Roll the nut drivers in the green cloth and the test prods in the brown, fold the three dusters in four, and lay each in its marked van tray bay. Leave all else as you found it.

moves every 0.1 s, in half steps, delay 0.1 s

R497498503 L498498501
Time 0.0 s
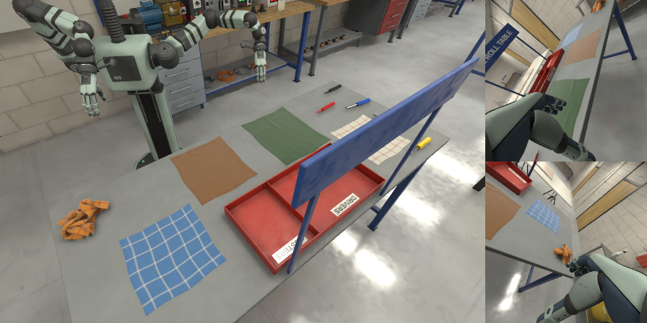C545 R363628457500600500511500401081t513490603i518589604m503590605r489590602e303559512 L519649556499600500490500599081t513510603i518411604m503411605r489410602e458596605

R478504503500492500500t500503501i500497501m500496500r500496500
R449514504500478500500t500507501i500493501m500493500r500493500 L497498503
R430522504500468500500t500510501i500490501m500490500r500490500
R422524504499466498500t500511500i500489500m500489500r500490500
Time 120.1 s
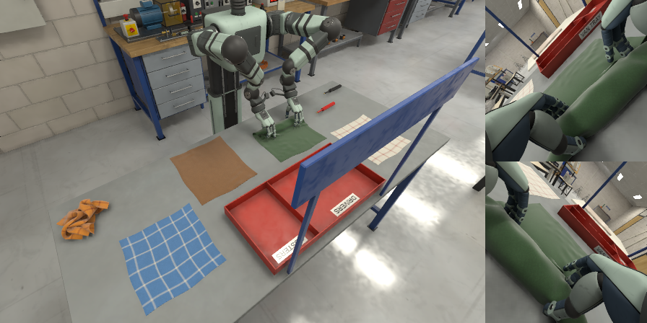C545 R530684485509599506558500419047t512504605i518579607m502549608r490559602e493582470 L561684507491599494442500582047t512488605i517425607m503431606r490430602e594590544

Lt501489498i500502499m501510498r500502500
Ri500499500
Rt501515499m502488495r500498500
Ri500499499 Lt501488499i500501500m500512498
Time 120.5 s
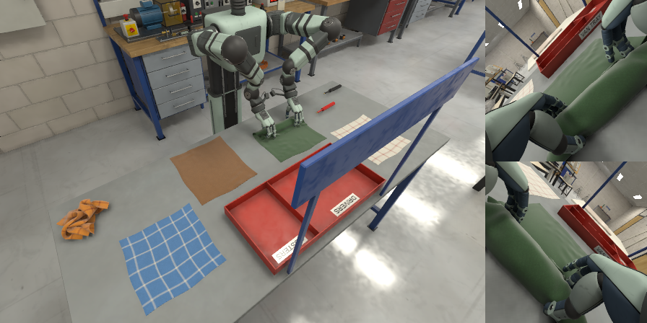C545 R530684485509599506558500419046t512504604i518577607m502549608r490558602e493582470 L561684507491599494442500581046t512488604i517428606m503431606r490430602e594590544

Ri500499500
Rt501515500i500499500m502487495 Li500502500
Ri500499500m502486495r500499500 Lt501487498
hold
Rt501516499
Lt501486498m500512498
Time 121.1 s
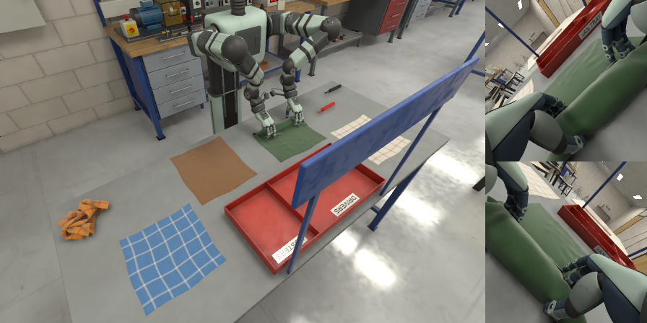C545 R530684485509599506558500419045t513505605i518575607m504549609r490556602e493581470 L561684507491599494442499582045t513488604i517429606m503432606r490431602e594590544

hold
Li500501500
hold
Lm501513497
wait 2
R502498499509500508500 L502494499508498506500
R503496495518502515500 L503490497516498512500
R504492494523502518500r500499500 L504488494521498514500
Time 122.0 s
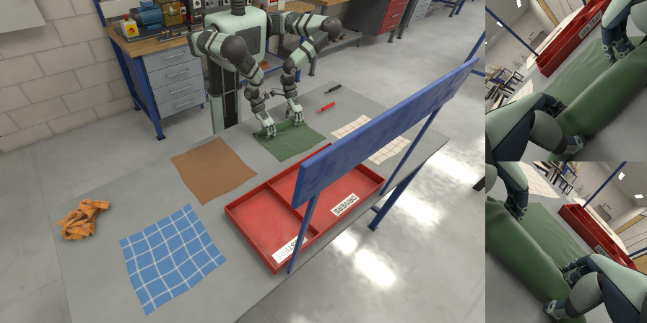C545 R530684485505599510558505419045t513505605i518575607m504550610r490556602e490579469 L561684507488599498442494581044t513488604i517430606m503432607r490431602e596588546

R503490495525500517500m500485493 L504490494522500516500
R503490495524500515500i500499500 L503490495522500516500
R503490495522500516500t501515499m500485493 L503490495522500516500t501487498i500502500m500511498
R503490495522502516500e483498493 L503490495522500516500r500502500
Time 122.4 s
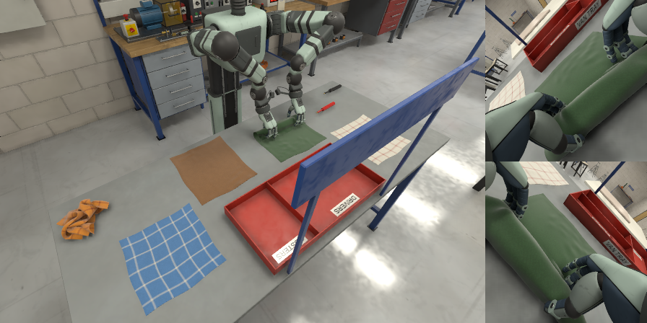C545 R531682484492596528556527422043t512506604i518575607m502549610r490555602e484576466 L562682506476596515443474578040t512486604i517430606m503435606r490431602e598584550

R503492495522502516500r500499500e487504494 L503492497522500516500
R503494495524502515500t502516499i500499500 L503492497522500516500t501487498
R505492496522500516500r500499500 L505492496521500514500i500503500m501510498r500502500
R503492497522500516500 L503494495521500514500
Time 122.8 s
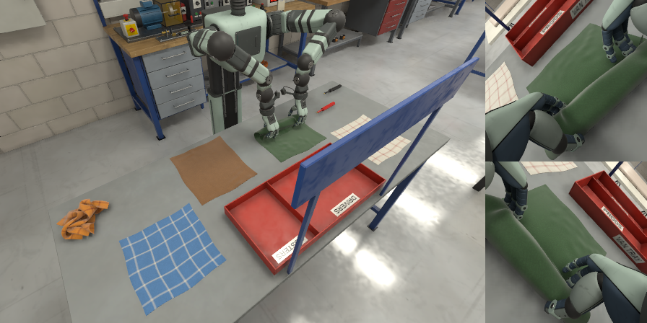C545 R531681483483589542552544427042t512507604i517574607m500548609r489554602e482577465 L562680505466589529448456573039t513485604i517430606m503436606r490433602e599584550

R503494495522502516500r500499500 L503494495522500516500
R503494495522502516500 L503494497522500516500t501487498m500510498r500502500
R503496497522500516500t500508499i500497499m502495498r500496500 L503494497521500514500t501489498i500504499m500509498
R503496497522500516500t499500500i500499499m501499500r500496500 L503496497523500513500i500505499
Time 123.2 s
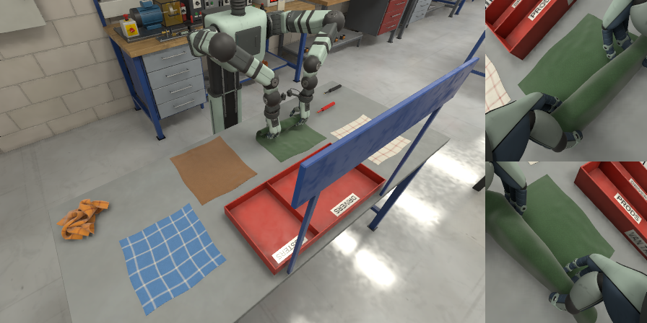C545 R532679482473578556546562436023t513520604i517574607m503537604r489554602e483578466 L563679504456579543454439564030t513479604i518430606m504443605r490434602e597584548

R501496497522500516500t500499500r500496500 L503496497524500515500t500490498m500506499r500502500
R501496496522500516500t500499500i500500499r500496500 L501496496522500516500t500490498i500505500m500506499
R501498497522500516500t500501500 L501498497522500516500t500489498i500505500
R501498497522500516500 L501498497522500516500i500506500m500506499r500502500
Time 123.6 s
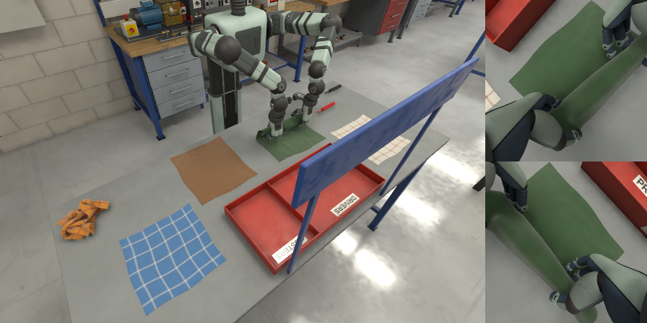C545 R533678481463562569536578449022t513520604i517572606m504537605r489548602e490582468 L563678503446562557463422550025t513477604i518433605m503446605r490437602e592587541

R501498497522500516500t500502500i500499500r500498500 L502498499521500514500t501489497m500507498
R501498497522500516500 L502498499522500516500t501489497i500506500
R501498497522500516500t500502500 L504498499522500516500t501488497m501507498r500502500
R501500497522502516500t500503499i500498500r500499500 L502500499522502516500
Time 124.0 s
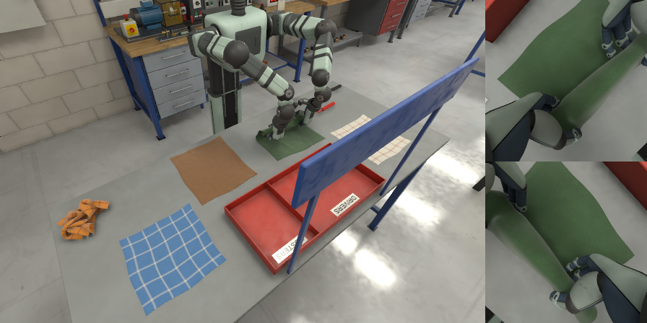C545 R533677481457547577527588462021t513521604i517571605m504537605r489546602e496586470 L564677503440547565472412538023t513477604i518435605m503447606r490438602e586590536

R501500497522502516500t500505499i500497500 L502500499522500516500i500505499
R501500497522500516500t500506499i500497500m500497499 L499500498522500516500t500488497m500507498r500502500
R502500499521500514500t500506499i500497500m500496498r500499500 L499500498521500514500t500488497i500504499m500508497
R499498504513500508500t500507499i500496500 L498498501513502508500m500509497e460540486
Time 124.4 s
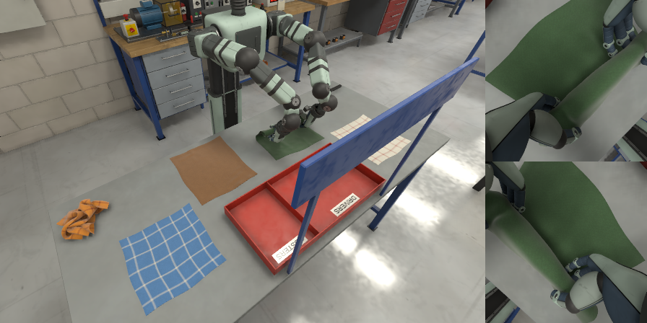C545 R534677480453527584515596477018t513523603i517568605m504538606r489546602e505595477 L565677502435528571484404523020t514475604i518438605m503447607r490440602e574598528

R497498505t501508498r500498500 Li500503500r500501500
Rt501508498i500497499 L496496506i500504500r500501500
Rt501508498r500498500
Lt499489497m501510497r500501500
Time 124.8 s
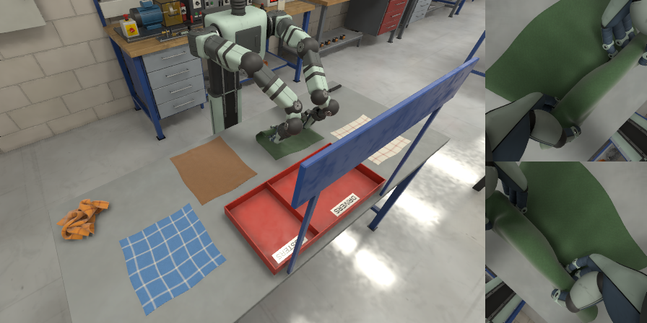C545 R534677480452521585512598483013t513525603i517564605m503539606r489544603e507599479 L565677502435521573487402517018t514473604i518438605m503447607r490442602e569603526

L499498504
Li500505499r500501500
Ri500499500
Rt500507498 Lm500510496r500501500
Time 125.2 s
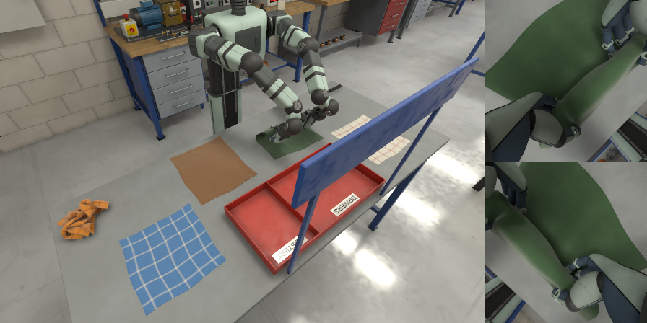C545 R534677480452521585512598483012t514526603i517563604m503539606r489543603e507599479 L565677502435521573487402517018t514474604i518438605m503447607r490443602e569603526

hold
Lr500501500
Rr500499500
hold
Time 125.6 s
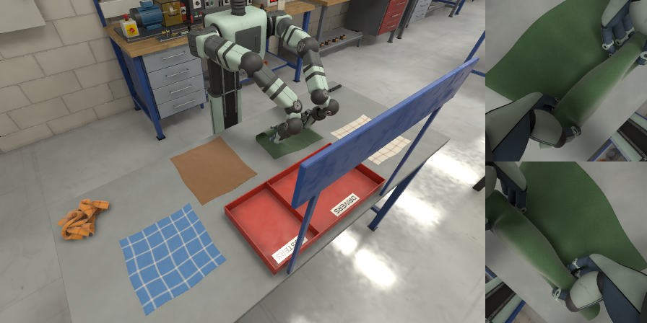C545 R534677480452521585512598483011t514527603i517562604m503538605r489543603e507599479 L565677502435521573487402517018t514473604i517438605m502448607r490444602e569603526

Lr500501500
Rt500506499
hold
Lr500501500
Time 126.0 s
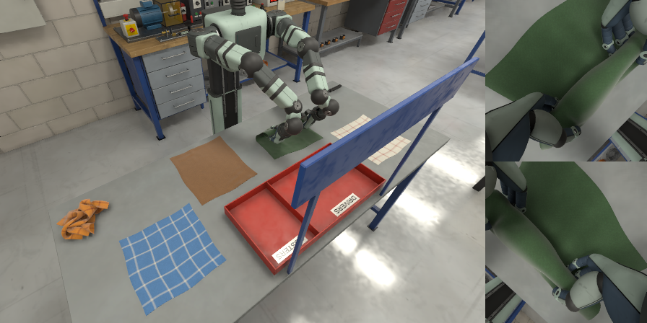C545 R534677480452521585512598483010t514527603i517562604m503538605r489542603e507599479 L565677502435521573487402517018t514473604i517439605m502448607r490445602e569603526

hold
hold
Lr500501500
Lt499488496
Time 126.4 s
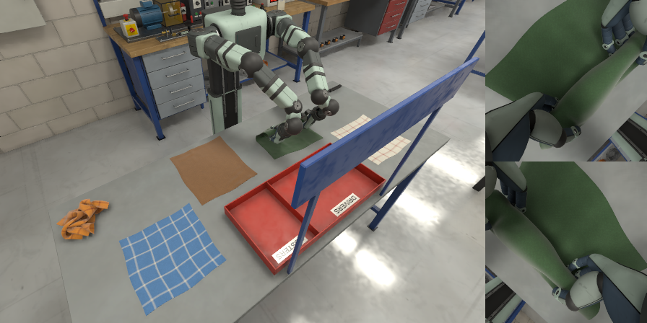C545 R534677480452521585512598483010t514527603i517562604m503538605r489542603e507599479 L565677502435521573487402517017t514473604i517439605m502448607r490445602e569603526

hold
Lr500501500
hold
hold
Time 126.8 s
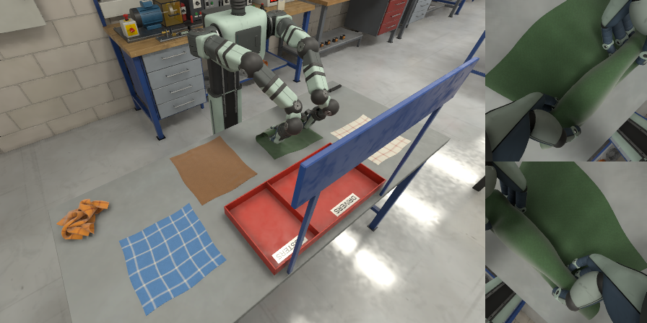C545 R534677480452521585512598483010t514527603i517562604m503538605r489542603e507599479 L565677502435521573487402517017t514473604i517438605m502448607r490446602e569603526

Lr500501500
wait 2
Lr500501500
hold
Rt500504499m501498499r500501500 Lt499491497i500504500m501508497r499500500
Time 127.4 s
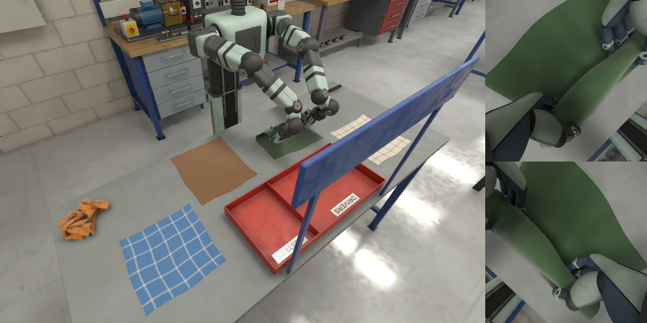C545 R534677480452521585512598483010t514528603i517562604m503538605r489542603e507599479 L565677502435521573487402517017t514473604i517438605m502448607r490447602e569603526

R498498501t499497501i500501501m500510501r500507500 L499500503t499500499i500501500m501499498r499494500
R498500501t499489502i500503501m500520501r500517501 L501502502t498510500i500497500m500493499r500489500
R498500501t499486502m500523500r500519500 L501502502501500502500t498514501i500496501m500489499r500488500
R498500501t500488501m500516499r501515499 L499502503t498513501m501487499
